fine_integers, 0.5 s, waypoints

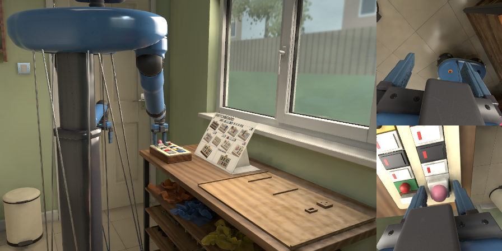R 637 4 74, 0 0 -100, -78 63 0, 53. L 535 350 77, 0 0 -100, 0 -100 0, 94. Base. Camera -1090 -813 548, 92 34 -18, 34 -94 2
63727,403,7432,13488,-28333,33,5285,53505,35017,7669,31415,0,-1,9400,0,0,0

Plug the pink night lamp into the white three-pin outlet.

63643,339,15934,13481,-28314,24,5285,53556,35013,8400,31417,0,-5,9400,3,6,2
